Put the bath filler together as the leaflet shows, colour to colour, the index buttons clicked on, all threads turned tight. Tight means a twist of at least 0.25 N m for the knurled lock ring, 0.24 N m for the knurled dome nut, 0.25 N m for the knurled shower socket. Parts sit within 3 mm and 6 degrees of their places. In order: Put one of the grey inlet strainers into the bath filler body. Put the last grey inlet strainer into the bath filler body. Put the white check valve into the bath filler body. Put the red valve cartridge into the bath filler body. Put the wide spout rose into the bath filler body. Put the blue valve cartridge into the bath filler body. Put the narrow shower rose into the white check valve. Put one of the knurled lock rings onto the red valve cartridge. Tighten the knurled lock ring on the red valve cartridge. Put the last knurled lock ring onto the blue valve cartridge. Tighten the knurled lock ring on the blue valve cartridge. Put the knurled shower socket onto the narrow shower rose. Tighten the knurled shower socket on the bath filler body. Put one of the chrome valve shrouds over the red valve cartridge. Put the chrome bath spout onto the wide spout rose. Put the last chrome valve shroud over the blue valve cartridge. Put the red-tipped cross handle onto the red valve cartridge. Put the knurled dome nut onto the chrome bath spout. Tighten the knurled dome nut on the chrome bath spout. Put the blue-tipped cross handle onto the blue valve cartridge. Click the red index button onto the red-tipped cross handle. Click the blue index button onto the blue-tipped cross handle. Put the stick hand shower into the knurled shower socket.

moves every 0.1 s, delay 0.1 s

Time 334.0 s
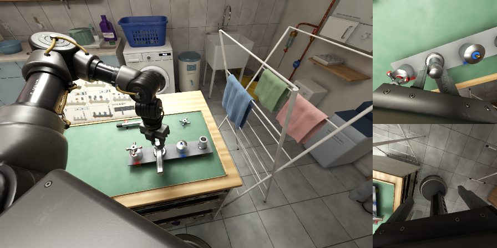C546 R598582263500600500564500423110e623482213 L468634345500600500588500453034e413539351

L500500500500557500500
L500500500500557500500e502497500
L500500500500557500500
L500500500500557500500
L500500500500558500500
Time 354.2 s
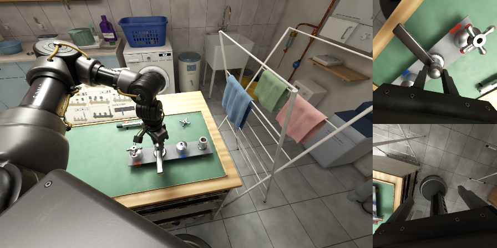C546 R598584263500600499564500423110e623482214 L468636345500600500428500570034e413544351

L500500499500539500500
L500500500500551500500
L499500500500553500500
L499500500500553500500e500496500
L499500500500553500500
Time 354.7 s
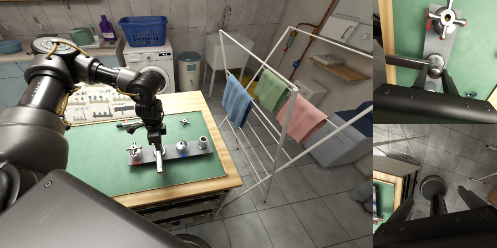C546 R598582263500600500564500423110e623482213 L468635345500600500496500600034e413542351

L499500500500554500500
L499500500500554501500
L499500500500554500500e501497500
L499500500500553500500
L499500500501553500500
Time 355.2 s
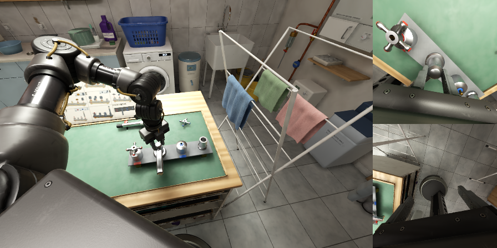C546 R598583263500600500564500423110e623482214 L468635345500600500581500558034e413542351

L500500500501554500500
L500500501501554500500e502496500
L500500501501554500500
L500500501501553500500
L500500500500554500500
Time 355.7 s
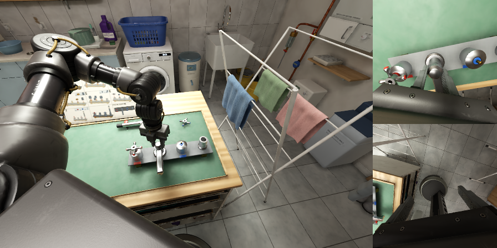C546 R598583263500600499564500423110e623482213 L468635345500600500593500465034e414540351

L500500500500554500500e501497500
L500500500500553500500
L500500500500553500500
L500500500500554500500e501497500
L500500500500554500500
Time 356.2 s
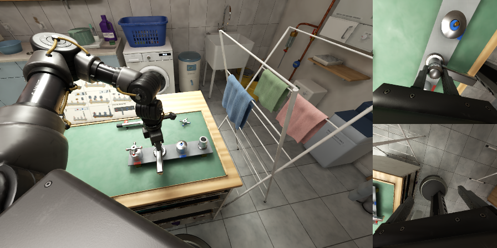C546 R598583263500600499564500423110e623482213 L468635345500600500523500403034e414540351

L500500500500554500500
L500500500500548500500
L500500500500541500500
L500500500500531500500e501497500
L500500500500523500500
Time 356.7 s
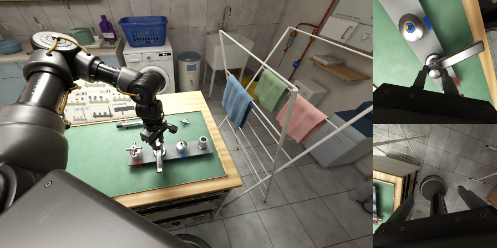C546 R598583263500600499564500423110e623482213 L468635345500600500443500418035e414539351

L501500499500515500500
hold
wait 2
L500500500500501500510
hold
hold
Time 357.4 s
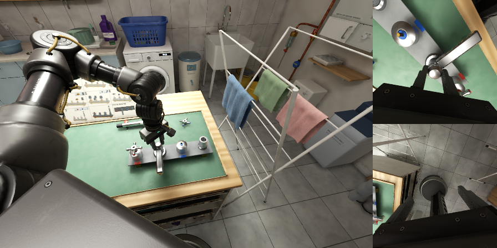C546 R598583263500600499564500423110e623482213 L468635345500600500430500428034e415538351

hold
L500495500
L500484500
L501476501500499500510
L503475505500498500500
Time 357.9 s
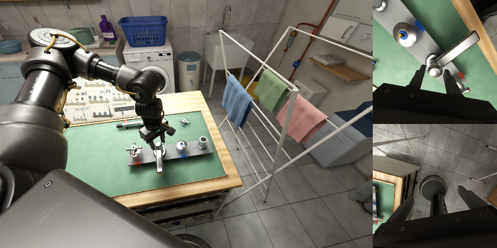C546 R598583263500600499564500423110e623482213 L468632345500600500430500429044e414537350

L505480510500495500500
L508489515500492500500
L511496521500488500500
L513500525500485500500e514498504
L514502528500483500500e516500505
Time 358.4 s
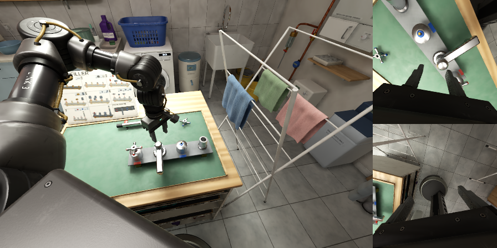C546 R598583263500600500564500423110e623482213 L471624352500600500439500421054e415532350

L515504529500481500500e517502505
L515507529500481500500
L515510529501481500500
L515512529501481500500
L515513529501481500500
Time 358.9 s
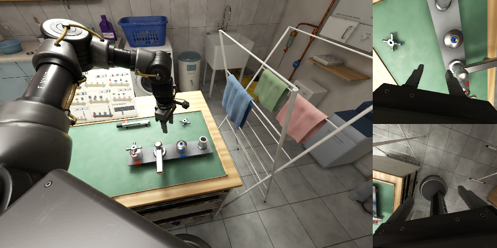C546 R598583263500600500564500423110e623482213 L479627367500600500469500405054e425533353

L515514529500482500500
L515515529500482500500
L515515529501481500500
L515515529501481500500
L515516530501481499500
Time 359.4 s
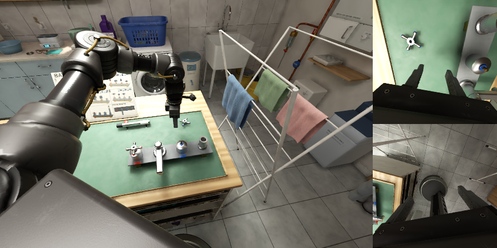C546 R598583263500600500564500423110e623482213 L487634382500600499503499400054e438541355

L515517529501482499500
L515517528501483500500
L514517526501485500500
L512516522501488500500
L508513517500492500500
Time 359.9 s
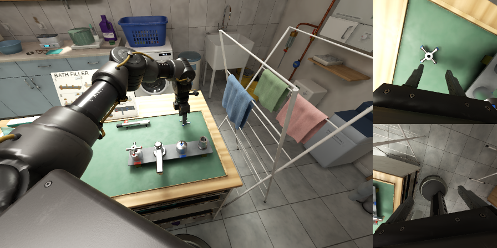C546 R598583263500600500564500423110e623482213 L495643397500600500535500406054e456551355

L506509512500496500500
hold
L500501502
hold
L500500500
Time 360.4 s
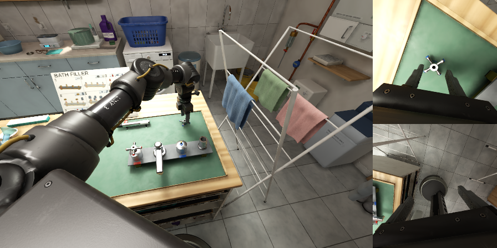C546 R598583263500600499564500423110e623482213 L498647403500600500542500409054e467557353

hold
hold
L499507500500499500500
L498514501500497500500
L498516501
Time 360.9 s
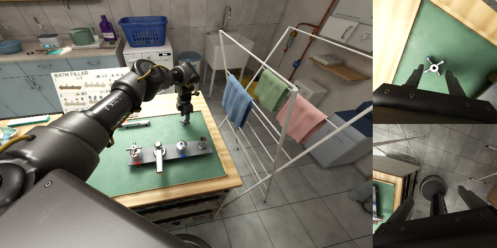C546 R598583263500600500564500423110e623482213 L498649403500600500543500410054e467558353

L499515500
L500511500
L500508500
hold
hold
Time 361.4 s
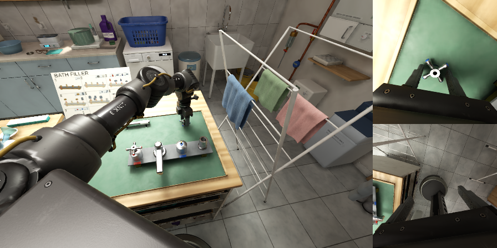C546 R598583263500600499564500423110e623482213 L497656403500600500545500410054e470564351

hold
L500500500500500500460
L500500500500500500460
L500500500500500500460
L500500500500500500461
hold
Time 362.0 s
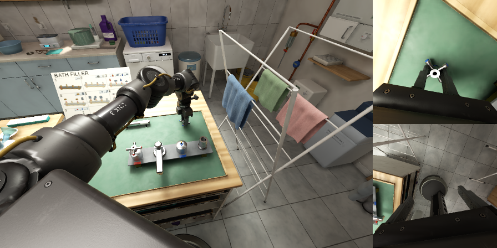C546 R598583263500600499564500423110e623482213 L498656403500600500544500410031e470564351

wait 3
L500488498
L499477495500499500500
L498472488500497500500
L498473478500495500500
L498470468500492500500
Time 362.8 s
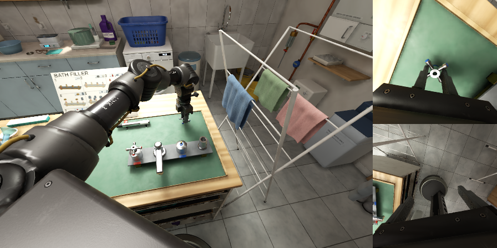C546 R598583263500600499564500423110e623482213 L497648400500600500546500411031e463557353

L498468461500489500500e462472504
L497469456499487500500e468466501
L497470454499487500500e473468499
L497473453499487500500e479470497
L497476455499487500500e484474496
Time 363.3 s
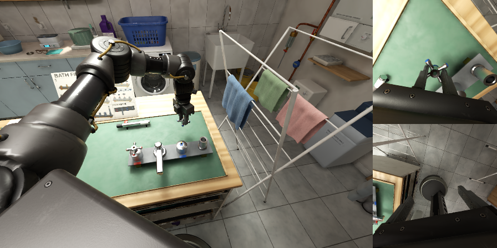C546 R598583263500600499564500423110e623482214 L496633380500600501562501422031e444542356

L496484457498488500500e487484497
L497492461499489500500e492492498
L498501462499489501500e499490498
L498506464499490501500e502494499
L498507470499493500500e501500500
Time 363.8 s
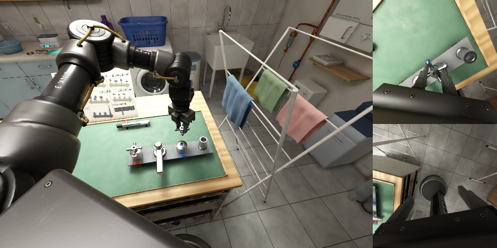C546 R598583263500600499564500423110e623482213 L495626359500600501578500437031e439533354

L499507480499496500500e500503501
L499505490
hold
hold
hold
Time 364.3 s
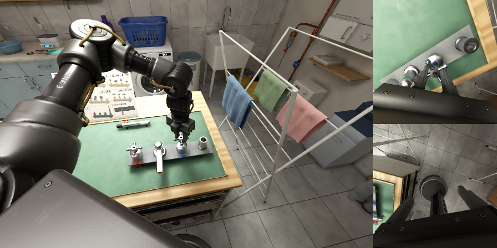C546 R598583263500600499564500423110e623482213 L494629350500600500582500443031e439534354

hold
L500501500
L500503500
L500505500
L500504500
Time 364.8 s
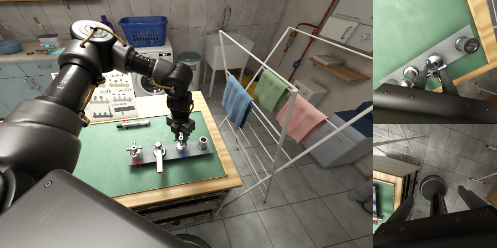C546 R598583263500600499564500423110e623482213 L494630350500600500582500443031e439534354

L500503500
L500503500
L500503500
L500503500
L500503500
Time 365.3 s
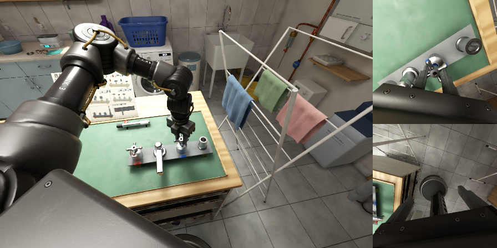C546 R598583263500600500564500423110e623482213 L494632350500600500582500443031e439536355

L500505500
L500506500
L500506500
L500504500
L500502500
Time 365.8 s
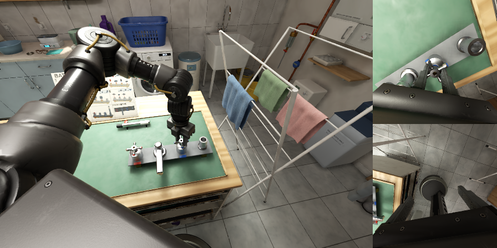C546 R598583263500600499564500423110e623482213 L494635350500600500582500443031e440538355

L500501500
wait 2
L500501500500500500511
L500498500
L500488500
L498477501
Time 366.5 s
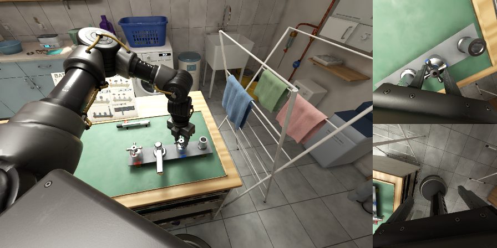C546 R598583263500600499564500423110e623482213 L494635350500600500582500443042e440538355

L494477503
L488482506500498500500
L479491513500495500500
L471499519500493500503
L463505524500490500500e466502495
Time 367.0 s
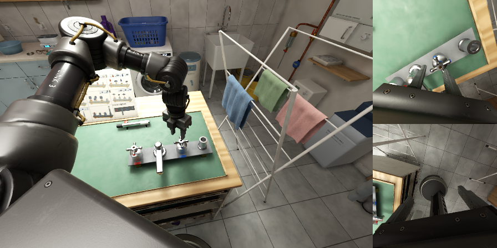C546 R598583263500600500564500423110e623482214 L489625353500600500584500445042e433532354

L457507527500488500500
L454508528500487500500
L453509529500486500500
L454510529500486500500
L454511529500487500500
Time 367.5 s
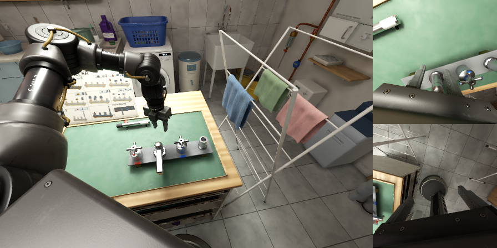C546 R598583263500600500564500423110e623482213 L467629367500600500594500465045e413535350

L454512529501487501500e477508492
L454512529501487501500e482506493
L455512529500487500500
L454513529500487500500
L455513529501487500500
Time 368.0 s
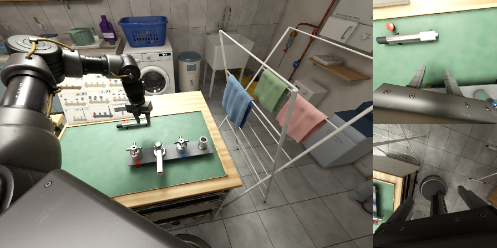C546 R598583263500600500564500423110e623482213 L442635383500600499599500489045e401540346

L454514529501487500500
L455515528501487500500
L457516528500487501500
L463516524500490501500
L470516520501493501500
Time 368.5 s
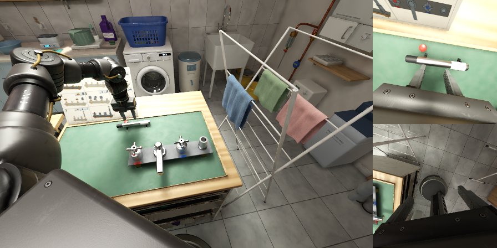C546 R598583263500600500564500423110e623482213 L418643398501600499599500513045e399547346

L480515514501496500500e508520505
L488513508e507517503
L494508503e504509501
Le501503500
L501500500
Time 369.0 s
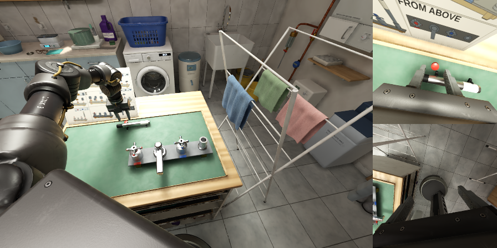C546 R598583263500600500564500423110e623482213 L408651405501600500598499520045e404556348

hold
hold
hold
L500506499
L501512499
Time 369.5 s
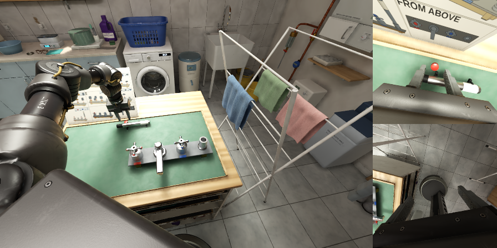C546 R598583263500600499564500423110e623482214 L408651405500600500598500519045e404556348

L501514499
L501511500
L500508500
L500506500
hold
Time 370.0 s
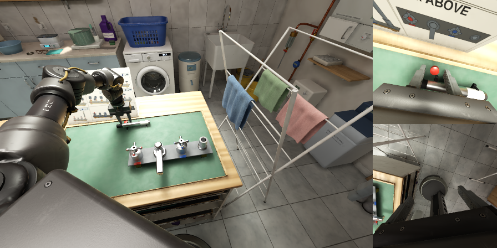C546 R598583263500600499564500423110e623482213 L408657404500600500598500519045e405560348

hold
hold
L500500500500500500460
L500500500500500500460
L500500500500500500460
L500499500500500500465
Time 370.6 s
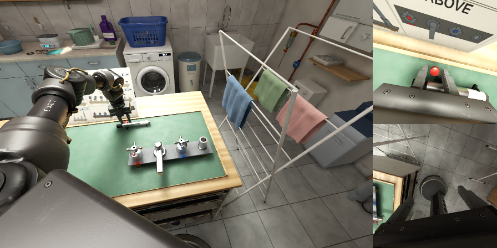C546 R598583263500600499564500423110e623482214 L408657404500600500598500519028e406560348

hold
hold
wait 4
L500488499
L501476498
L503471495
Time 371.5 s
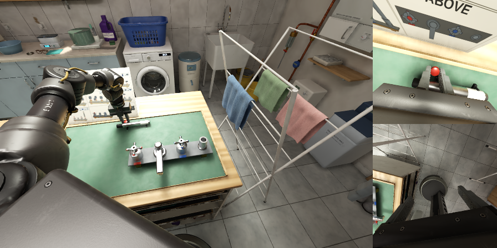C546 R598583263500600499564500423110e623482213 L408655404500600500598500519020e405559348

L505472490
L509476482
L513480475
L518481467
L520480461
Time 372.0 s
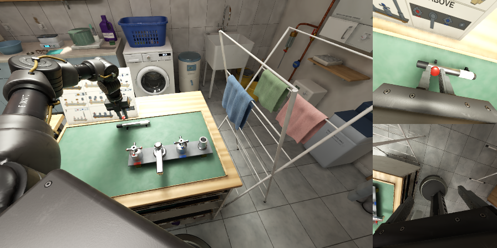C546 R598583263500600499564500423110e623482214 L412642397500600501598500519020e394550343

L522480457
L524481456e483487486
L525483455499500500500e488485489
L524484456e490490491
L524485455e495490494
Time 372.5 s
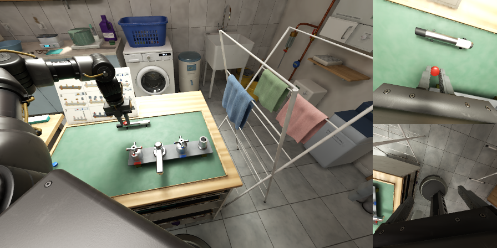C546 R598583263500600499564500423110e623482213 L424631376500600501598500519020e383544335

L524486455e497489496
L524488456e500491499
L523492456e504493502
L520499462
L518504468
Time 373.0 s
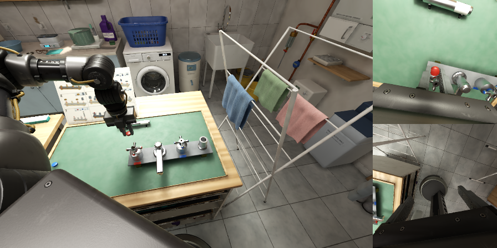C546 R598583263500600499564500423110e623482213 L436625352500600501598500519020e382539333

L514506475
L509506484
L504504492
L501502497
L500500499
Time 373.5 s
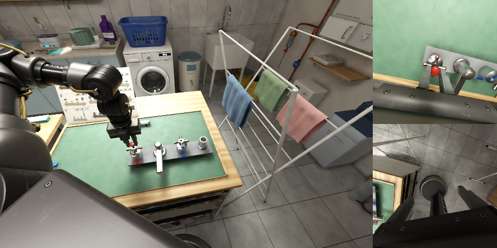C546 R598583263500600499564500423110e623482213 L442627341500600500598500519020e385539336

hold
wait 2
L500501500
L500504500
L500505500
L500504500
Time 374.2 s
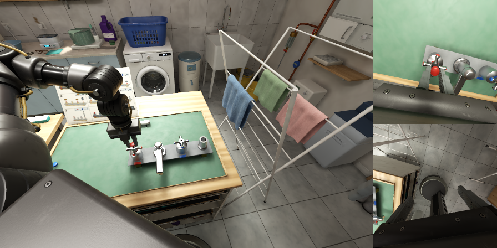C546 R598583263500600500564500423110e623482213 L442628341500600500598500519020e385539336

L500503500
L500504500
L500504500
L500503500
L500503500
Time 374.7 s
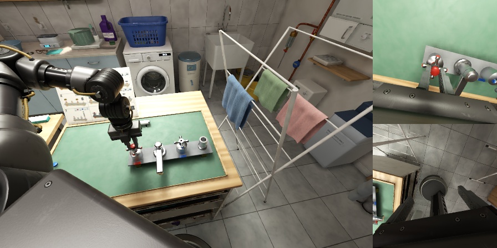C546 R598583263500600500564500423110e623482213 L442630341500600500598500519020e386541337

hold
L500501500
L500500500
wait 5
L500502500
L500504500
L500506500
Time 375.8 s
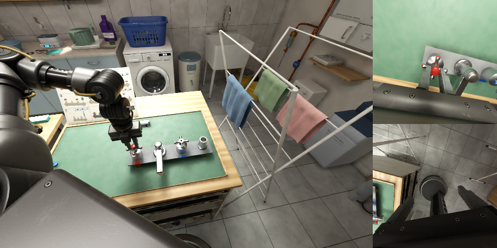C546 R598583263500600500564500423110e623482213 L442630341500600500598500519020e386541337

L500508500
L500509500
L500510500
hold
hold
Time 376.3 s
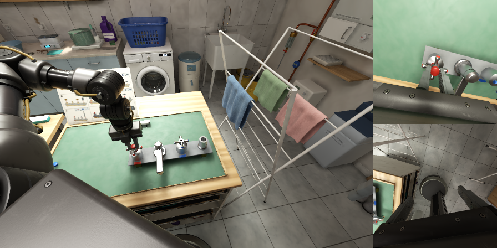C546 R598583263500600500564500423110e623482214 L442631341500600501598500519020e386541338

hold
L500505500499500500510
L500499500
L500489500
L498479501500500499523
L493479503e491486490
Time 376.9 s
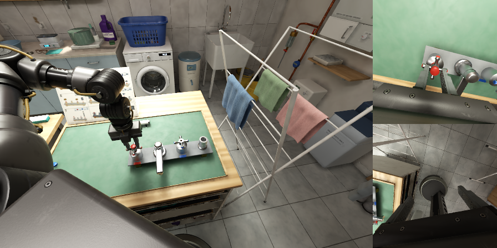C546 R598583263500600499564500423110e623482213 L442629340500600500598500519030e386540336

L487485507e488488488
L479493514e485498486
L471501520
L462506524
L457508526
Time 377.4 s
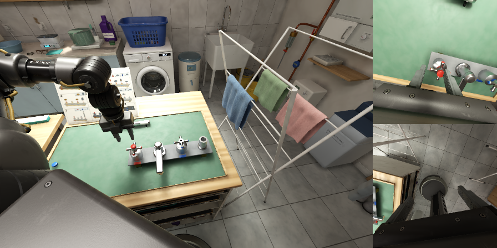C546 R598583263500600500564500423110e623482213 L433623347500600500598500519044e378538330

L454509525
L452510523501500501500
L451511520
L450512516
L449513510
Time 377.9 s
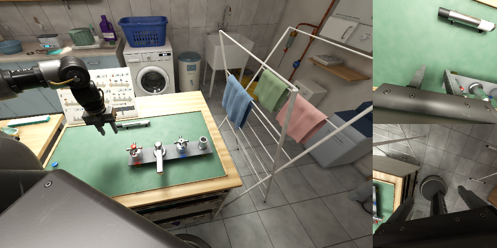C546 R598583263500600500564500423110e623482213 L409628359500600500598500519044e367547319

L447514503
L448515496
L449515490
L451515483
Re500500500 L453516478e485508468
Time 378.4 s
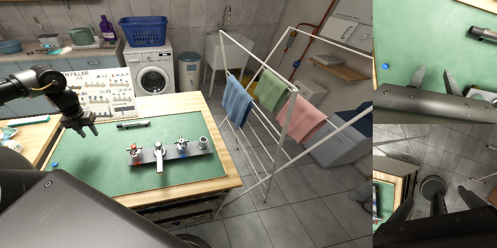C546 R598583263500600500564500423110e623482213 L382635360501600500598499519044e359554307

L456516474e485500468
L457515471e487495469
Re500500501 L459514469e489492469
L462514469e491489471
L466514470e493490475
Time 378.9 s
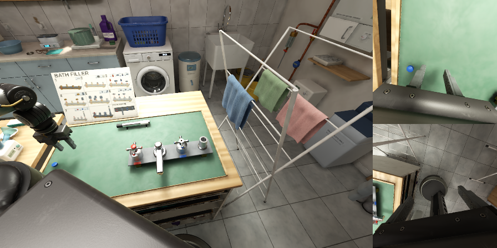C546 R598583263500600500564500423110e623482213 L359644346500600500598500519044e352555290

L472512475
L480510482
L487508488
L493504493
L498501497
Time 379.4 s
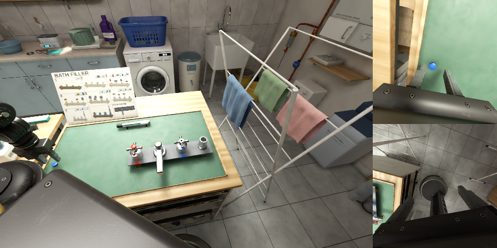C546 R598583263500600500564500423110e623482213 L345650335500600500598500519044e350551281

hold
hold
hold
L500506501
L499512502
L499513501
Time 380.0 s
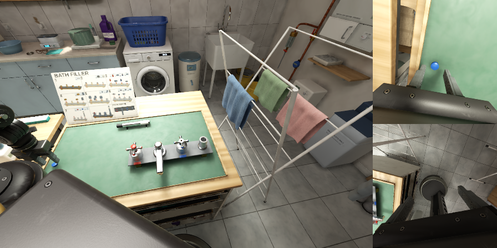C546 R598583263500600500564500423110e623482213 L344651334500600500598500519044e349552281

L500512501
L501509500
L500506499
hold
hold
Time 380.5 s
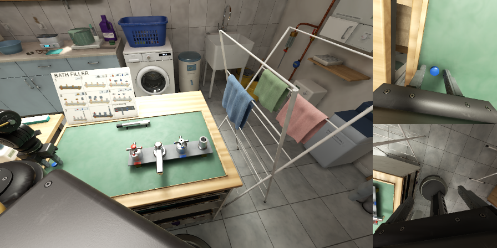C546 R598583263500600499564500423110e623482213 L344657334500600500598500519044e350552284

L500500500
L500500500500500500460
L500500500500500500460
L500500500500500500460
L500500500500500500467
hold
